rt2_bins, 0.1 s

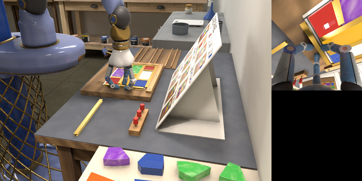R 462 -115 23, 0 0 -100, 86 51 0, 23, tips 0 -19 140, 18 10 136, -17 9 139. Base. Camera 739 -929 435, -24 86 -45, 97 26 -2

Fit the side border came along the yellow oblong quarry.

0 128 128 128 128 128 128 126 128 125 127 133 130 130 126 129 129 128 128 128
